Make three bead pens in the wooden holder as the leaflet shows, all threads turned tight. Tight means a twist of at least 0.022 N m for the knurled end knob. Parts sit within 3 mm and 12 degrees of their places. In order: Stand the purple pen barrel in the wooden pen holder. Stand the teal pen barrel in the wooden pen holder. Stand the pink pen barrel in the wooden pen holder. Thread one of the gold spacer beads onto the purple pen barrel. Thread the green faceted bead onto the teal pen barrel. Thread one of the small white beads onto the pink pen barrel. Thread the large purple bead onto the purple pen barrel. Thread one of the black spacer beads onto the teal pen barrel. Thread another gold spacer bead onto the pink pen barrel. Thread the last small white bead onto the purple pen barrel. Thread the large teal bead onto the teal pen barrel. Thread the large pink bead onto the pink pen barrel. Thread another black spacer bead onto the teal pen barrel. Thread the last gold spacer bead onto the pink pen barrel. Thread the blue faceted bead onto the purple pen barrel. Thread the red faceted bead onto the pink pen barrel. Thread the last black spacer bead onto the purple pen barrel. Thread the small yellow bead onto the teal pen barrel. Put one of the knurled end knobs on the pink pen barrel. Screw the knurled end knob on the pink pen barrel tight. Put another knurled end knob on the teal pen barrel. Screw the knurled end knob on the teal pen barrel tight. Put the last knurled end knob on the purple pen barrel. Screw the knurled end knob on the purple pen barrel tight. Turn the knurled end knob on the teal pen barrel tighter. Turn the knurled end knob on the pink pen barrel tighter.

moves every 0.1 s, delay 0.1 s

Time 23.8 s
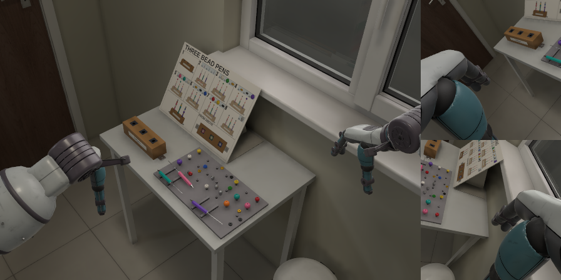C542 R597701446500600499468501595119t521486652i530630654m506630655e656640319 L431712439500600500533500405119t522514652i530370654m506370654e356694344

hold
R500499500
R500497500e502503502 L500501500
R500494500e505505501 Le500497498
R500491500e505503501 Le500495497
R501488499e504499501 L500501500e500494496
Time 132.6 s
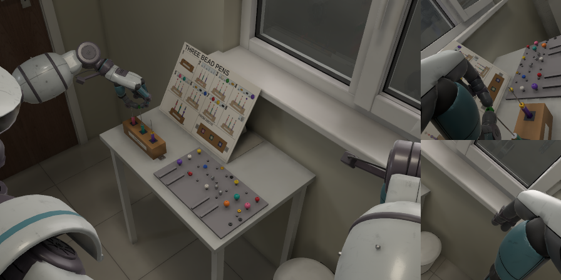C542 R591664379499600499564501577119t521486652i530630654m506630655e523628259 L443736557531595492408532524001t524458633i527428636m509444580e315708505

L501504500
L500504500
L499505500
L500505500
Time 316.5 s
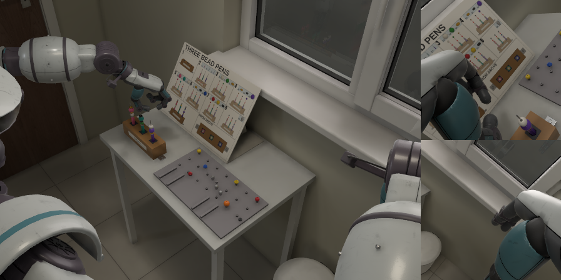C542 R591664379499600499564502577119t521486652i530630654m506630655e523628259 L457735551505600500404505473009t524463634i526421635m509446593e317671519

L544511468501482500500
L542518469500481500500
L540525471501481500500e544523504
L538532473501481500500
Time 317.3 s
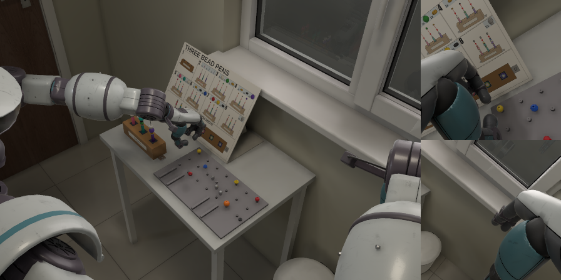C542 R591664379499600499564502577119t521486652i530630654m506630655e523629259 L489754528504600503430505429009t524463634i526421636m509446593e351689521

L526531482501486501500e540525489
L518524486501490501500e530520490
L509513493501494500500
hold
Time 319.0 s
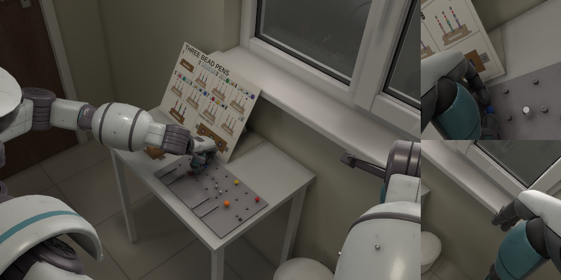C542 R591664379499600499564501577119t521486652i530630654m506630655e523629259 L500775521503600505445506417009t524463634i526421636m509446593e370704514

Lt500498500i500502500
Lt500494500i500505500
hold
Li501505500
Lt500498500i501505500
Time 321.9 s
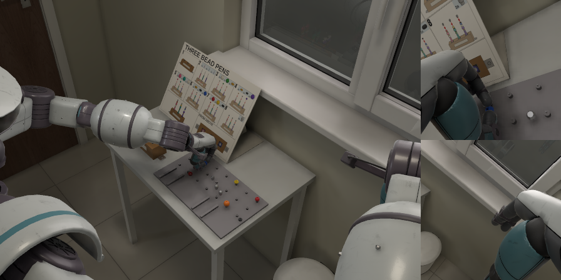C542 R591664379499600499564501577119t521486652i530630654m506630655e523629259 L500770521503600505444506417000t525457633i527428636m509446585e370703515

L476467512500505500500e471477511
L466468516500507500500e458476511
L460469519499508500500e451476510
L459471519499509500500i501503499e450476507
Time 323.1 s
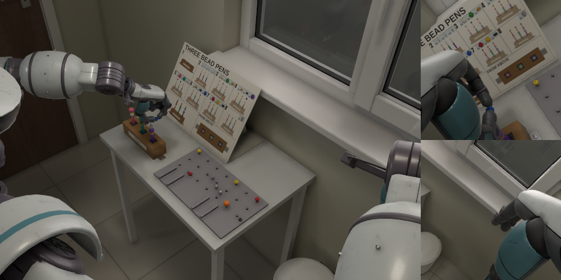C542 R591664379499600499564501577119t521486652i530630654m506630655e523628259 L456735542505600505422507438001t524457633i527428636m509444581e319675519

L487493507
Lt500498499i501503498
L500501501500500500500m500501502
Lm500501503
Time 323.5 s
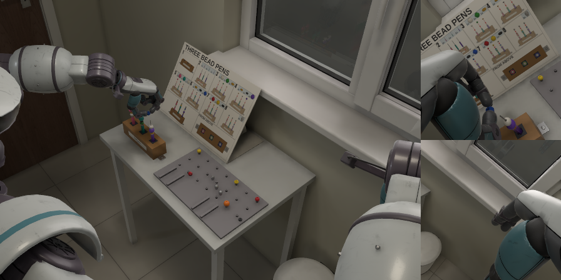C542 R591664379499600499564501577119t521486652i530630654m506630655e523628259 L451732544506600504420507441001t524457633i527428636m509444580e312672517

Li500502499m500501503
Lm500500503
L500502499498500501500
L501504499496500501500
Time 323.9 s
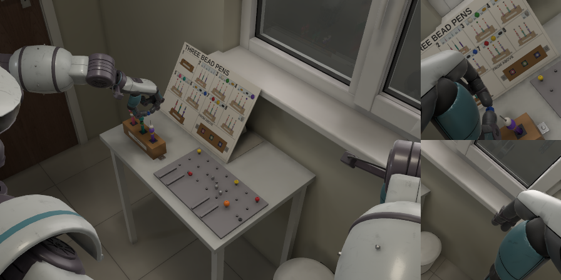C542 R591664379499600499564501577119t521486652i530630654m506630655e523628259 L451733544506600504420507441000t524458633i527428635m509445584e312672517

L501505500495500501500
L501505500495500501500
L501505499495500502500
L502505499496500502500
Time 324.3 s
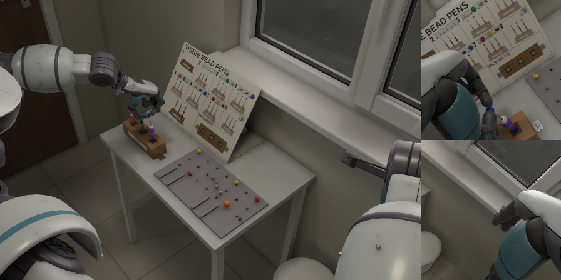C542 R591664379499600499564501577119t521486652i530630654m506630655e523628259 L452735543504600497420501440001t524458633i527428635m509445585e314673518

L502505500497500501500
L501505500
L500504500
L500503500
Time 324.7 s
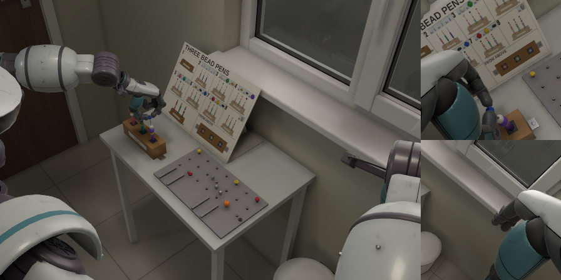C542 R591664379499600499564501577119t521486652i530630654m506630655e523628259 L452737543502600494420498440001t524458633i527428635m509445585e315673518

L500503500
hold
L500502500
L500502500
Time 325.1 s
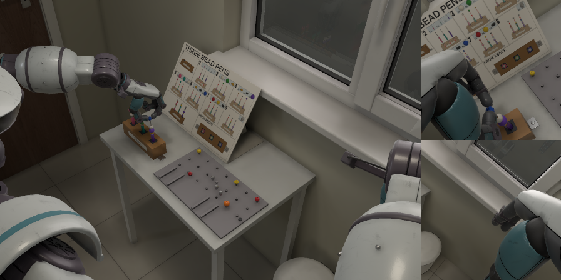C542 R591664379499600499564501577119t521486652i530630654m506630655e523628259 L452738543503600494420498440001t524458633i527428635m509445585e316674518

hold
L500500500
hold
hold
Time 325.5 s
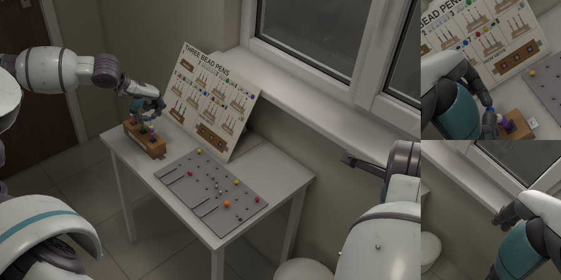C542 R591664379499600499564501577119t521486652i530630654m506630655e523628259 L452738543503600494420498440001t524457633i527428635m509445585e316674518

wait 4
L499500500
L499501500
hold
L500502500
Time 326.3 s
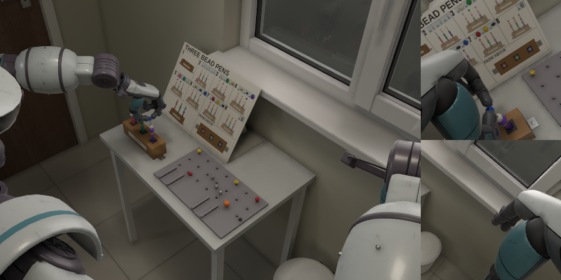C542 R591664379499600499564501577119t521486652i530630654m506630655e523628259 L452738543503600494420498440001t524457633i527428635m509445585e315674518

L500500500
hold
hold
hold
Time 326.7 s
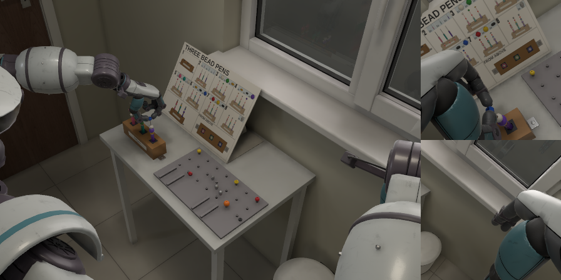C542 R591664379499600499564501577119t521486652i530630654m506630655e523628259 L452738543502600494420498440000t524457633i527428635m509445585e315674518

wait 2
L500499500
hold
L500498500
L500499501500501500500
hold
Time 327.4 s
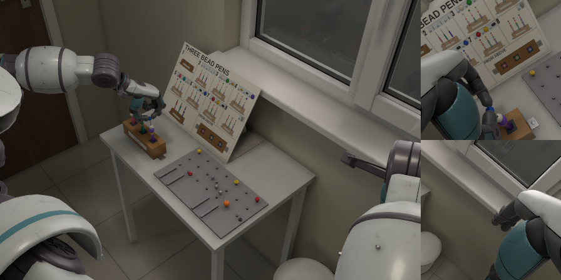C542 R591664379499600499564501577119t521486652i530630654m506630655e523628259 L452738543502600494420498440001t524457633i527428635m509445585e315674518

hold
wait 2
L500501500
hold
L500502500
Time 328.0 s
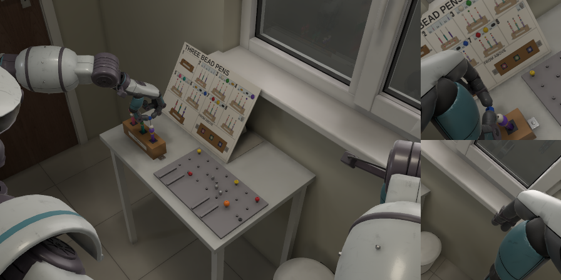C542 R591664379499600499564501577119t521486652i530630654m506630655e523628259 L452738543502600494419498441001t524457633i527428635m509445585e315674518

hold
L501502500
L501502500500499500500
hold
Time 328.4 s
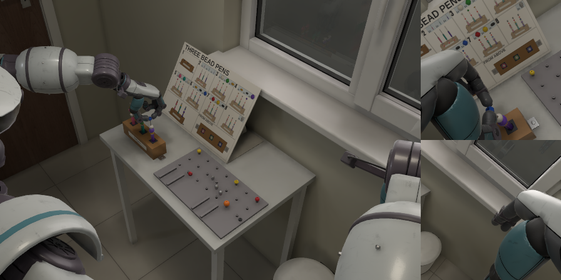C542 R591664379499600499564501577119t521486652i530630654m506630655e523628259 L452738543502600494419498441001t524457633i527428635m509445585e316674518

L500501500
L500502500
L500503500
L500503500
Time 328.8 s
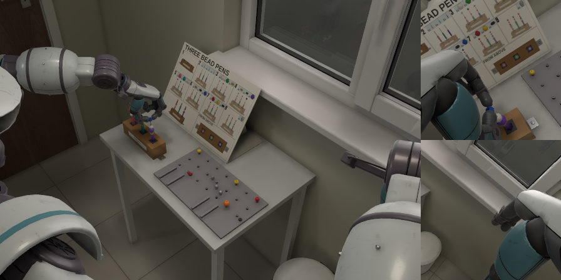C542 R591664379499600499564501577119t521486652i530630654m506630655e523628259 L452739543502600494420498440001t524457633i527428635m509445585e316675518

L500502501
hold
hold
hold
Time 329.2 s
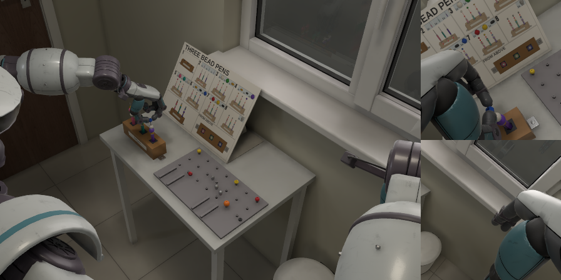C542 R591664379499600499564501577119t521486652i530630654m506630655e523628259 L452740544502600494420498440001t524457633i527428635m509445585e316675518

L500507500
L501513500t500499500
L501512500i500501500
Lt500501500i500499500
hold
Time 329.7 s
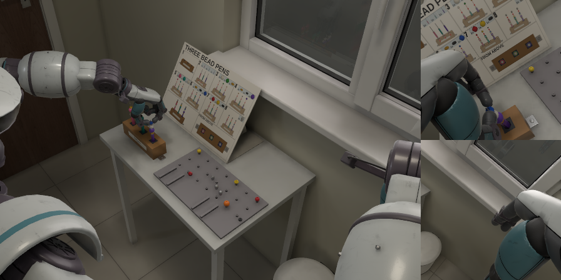C542 R591664379499600499564501577119t521486652i530630654m506630655e523628259 L452744544502600494420498440001t524458634i527428635m509445585e316676518

Lt500501500i500498500
Lt500502500i500497500m500500501
Lt500505500i499494500m500500504
Li499494500m500500506
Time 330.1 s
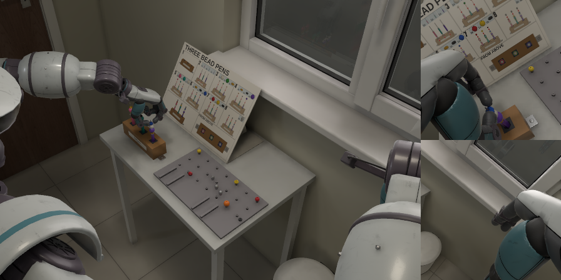C542 R591664379499600499564501577119t521486652i530630654m506630655e523628259 L452744544502600494420498440003t524459634i527426635m509445585e316676518

Lm500500506
hold
hold
Lm500500501
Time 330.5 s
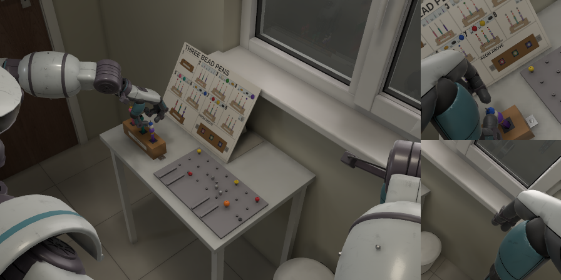C542 R591664379499600499564501577119t521486652i530630654m506630655e523628259 L452744544502600494420498440010t524463633i526420636m509445591e316676518

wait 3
L500490500t500498500i500502500
L501481498500501500500t500498499i500502499
L510485489503503501500t500499500i500502500
L520500479507504502500t500499499i500502499e519503506
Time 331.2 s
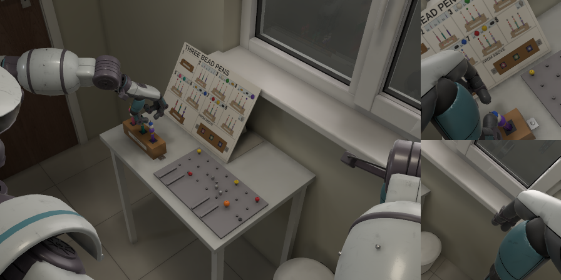C542 R591664379499600499564501577119t521486652i530630654m506630655e523628259 L453739543503600494419498441008t524462633i526421635m509445593e316675518

L530515471509506503500t500497499i500503499m500500497e529510507
L533523468510506504500t500501500i500501500m500500501e534517506
L533529466511507504500t500500501i500499501m500500501e537520505
L533530466512507503500t500501501
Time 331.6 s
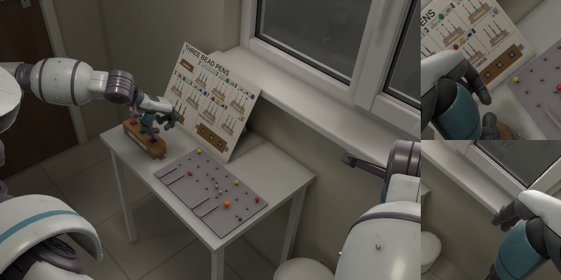C542 R591664379499600499564501577119t521486652i530630654m506630655e523628259 L464745532498600506415502448006t524461633i526423635m509446592e326679520

L533529467512507502500i500499500
L532529467511506502500
L531530467511506502500e541524497
L531529468511506502500e540522496
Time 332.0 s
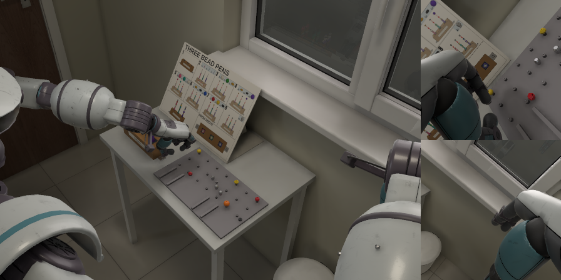C542 R591664379499600499564502577119t521486652i530630654m506630655e523629259 L477757519496597522410506456007t524461633i526422635m509445593e342689521

L525522475509506502500
L518516482507504501500
L509509491504502500500
hold
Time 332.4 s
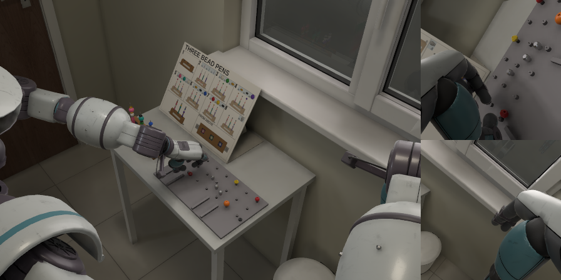C542 R591664379499600499564502577119t521486652i530630654m506630655e523629259 L487766510496594534407509463007t524461633i526422635m509445593e356696519

hold
L499500500
L500501500t500498500i500501500
L501505503t500498499m500500499
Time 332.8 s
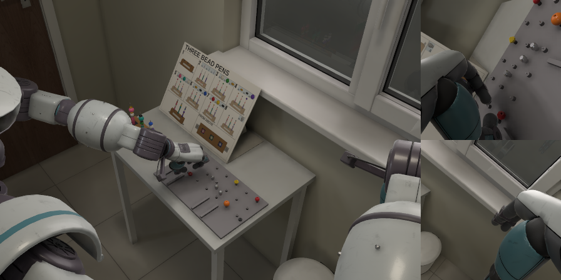C542 R591664379499600499564501577119t521486652i530630654m506630655e523628259 L487766510496594534407509464007t524461633i526422635m509445593e357697518

L501511506t500499500m499500500
L501513505t500499499i500501499
L500513502t500497499i500503499m500500497
L500511500m501501496
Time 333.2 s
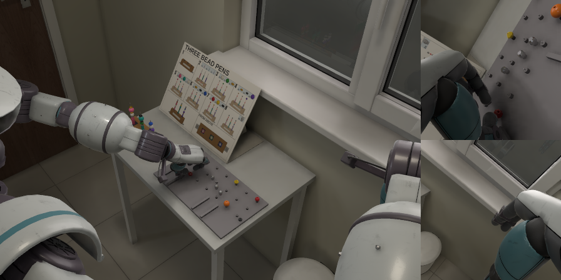C542 R591664379499600499564501577119t521486652i530630654m506630655e523629259 L487770512496594534407509464005t524460633i526423635m508446593e357699518

L500511500t500497499e502502499
Lt500502501i500499501m500500503
hold
L500500500
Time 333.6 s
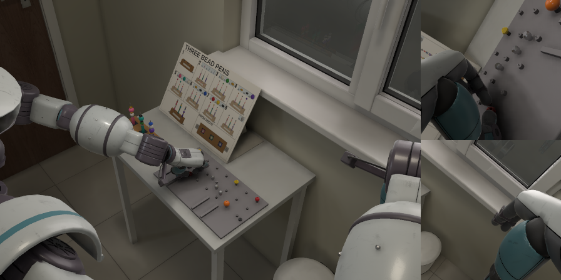C542 R591664379499600499564501577119t521486652i530630654m506630655e523628259 L487773512496594534407509464002t524458632i527425635m509446591e357700517

Lt500497500i500503500
Lt500495500i500505500
Lt500495500
Lt500496500i500502500
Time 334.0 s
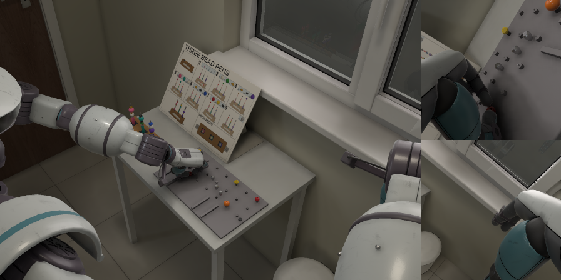C542 R591664379499600499564501577119t521486652i530630654m506630655e523628259 L487773512496594534407509464000t524457633i527427636m509446593e357700517

Lt500499499i500502499m500500499
Lt501498498i501504498m500500496
hold
Lt501496498i501505498m500500496
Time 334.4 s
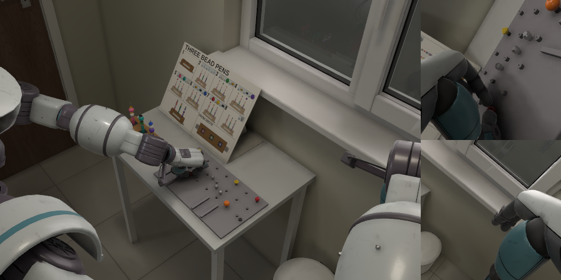C542 R591664379499600499564501577119t521486652i530630654m506630655e523628259 L487773512496594534407509464000t524457633i527427636m509446591e357700517

Lm500500496
Lm500500496
Lm500500496
L500497499
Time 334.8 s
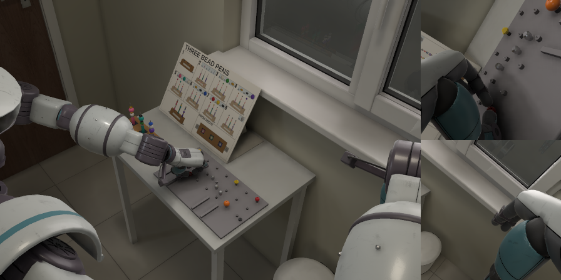C542 R591664379499600499564501577119t521486652i530630654m506630655e523628259 L487773512496594534407509464000t524457633i527427636m509446586e357700517

L500491499m500500496
L499487495
L497489486
L495494480498500500500m500499498
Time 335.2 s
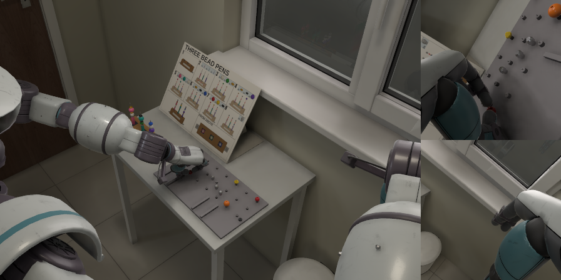C542 R591664379499600499564501577119t521486652i530630654m506630655e523628259 L487770510496594534407509464000t524457633i527428636m509445582e357699518

L494497480495500500500
L495499486490500499500
L497500492485500497500e487495502
L497501497482500496500e483493502
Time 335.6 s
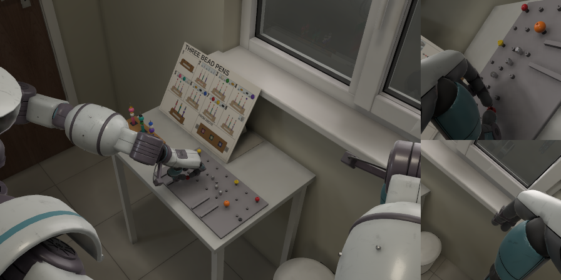C542 R591664379499600499564501577119t521486652i530630654m506630655e523628259 L485769503497597525407507463000t524457633i527428636m509444580e355700517

L497501498480500496500
L497501498480500496500
L498501498480500495500
L498503498480500495500
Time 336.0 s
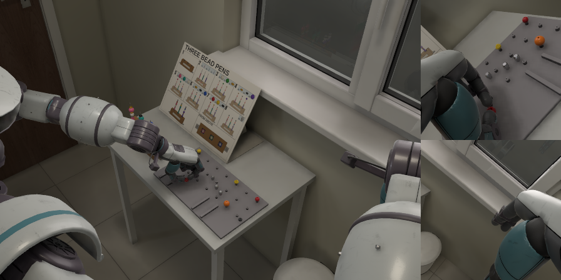C542 R591664379499600499564501577119t521486652i530630654m506630655e523628259 L484769500503600499408502462000t524457633i527428636m509444580e348698518

L498503498480500496500
L498503498480500496500
L498502498480499495500e490496500
L498503498481499495500
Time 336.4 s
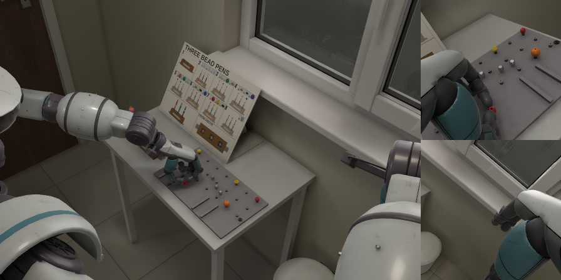C542 R591664379499600499564501577119t521486652i530630654m506630655e523628259 L484770498508596472408497462000t524457633i527428636m509444580e343697518

L498502498482500496500
L498505499486500497500
L499508501491500498500
L500509500
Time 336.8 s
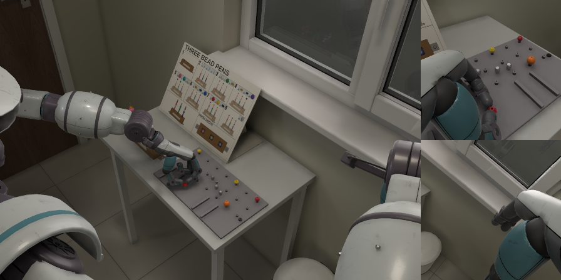C542 R591664379499600499564501577119t521486652i530630654m506630655e523628259 L483771496513587452407493463000t525457633i527428636m509444580e341697517

hold
hold
hold
L499501500499499499500
L499503500498499498500
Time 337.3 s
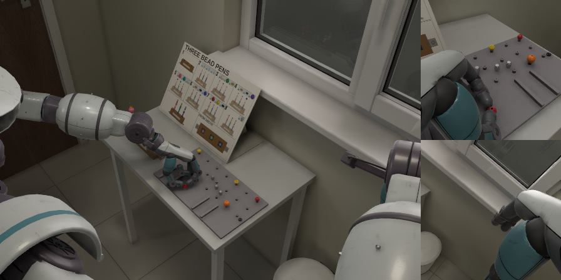C542 R591664379499600499564501577119t521486652i530630654m506630655e523628259 L483773496513586451407493463000t525457633i527428636m509444580e341698517

L499504501497500497500
L500503501498500497500
L500502501498500497500
L500501499
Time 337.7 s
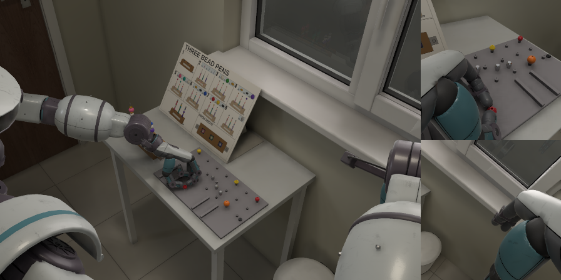C542 R591664379499600499564501577119t521486652i530630654m506630655e523628259 L483774496516584448407495463000t525457633i527428636m509444580e339700516

L500501500
L500500500
hold
hold
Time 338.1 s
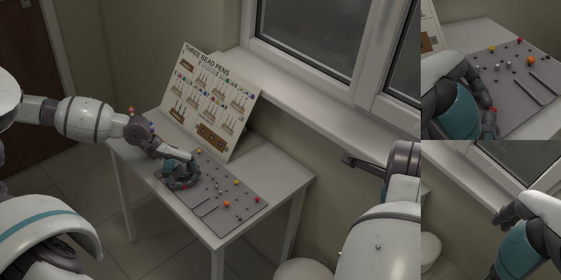C542 R591664379499600499564501577119t521486652i530630654m506630655e523628259 L483774496517583447407496463000t525457633i527428636m509444580e339700516

hold
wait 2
Lt500497499i501503498
Lt500499500i500501500
Lt500501500i500499500
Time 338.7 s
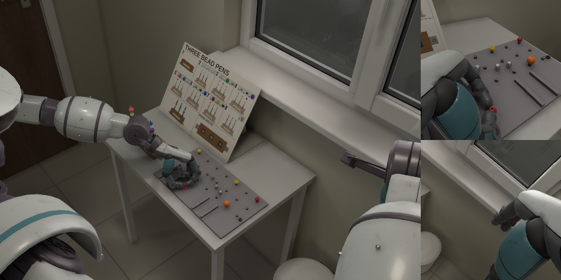C542 R591664379499600499564501577119t521486652i530630654m506630655e523628259 L483774496517583447407496463000t525457633i527428636m509444580e339700516

hold
Lt500502500i500498500
Lt500504500i499496500m500501505
Lt500503500i499496500m500500507
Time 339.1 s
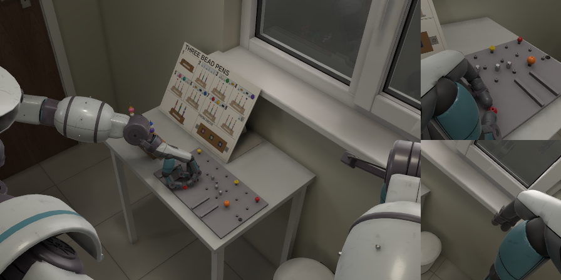C542 R591664379499600499564501577119t521486652i530630654m506630655e523628259 L483774496517583447407496463002t524458633i527426636m509444580e339700516

Lm500500507
Lm500500507
Lm500501506
hold
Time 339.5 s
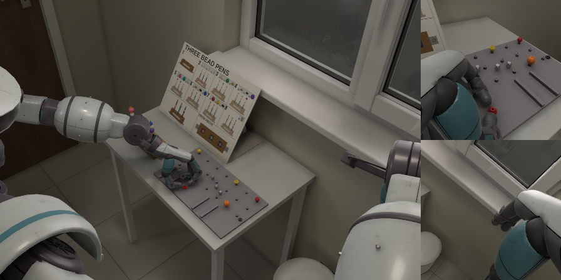C542 R591664379499600499564501577119t521486652i530630654m506630655e523628259 L483774496517583447407496463006t524461633i526423636m509445588e339700516

hold
L500500499503500501500m500500501
L500500498507499502500
L501499498512499503500
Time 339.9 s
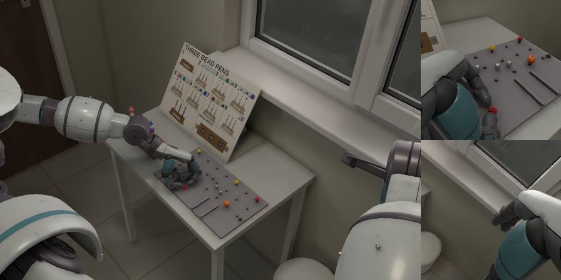C542 R591664379499600499564501577119t521486652i530630654m506630655e523628259 L483774496517585449407496463006t524461633i526423636m509446592e339700516

L501499498515499504500
L501499497516498505500
L500499497517498505500
L500499497517498504500
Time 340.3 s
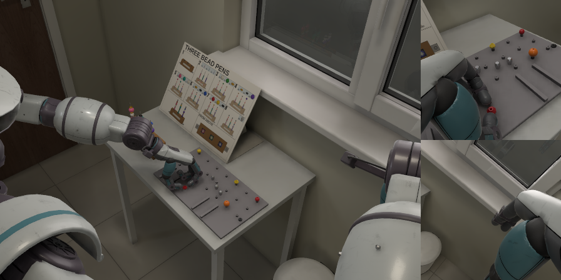C542 R591664379499600499564501577119t521486652i530630654m506630655e523628259 L483774496513594468408498460006t524461633i526423636m509446593e340700516

L501499497517498504500
L501500496517498504500i500500499
L502500497516498504500e514504500
L501501498513499504500
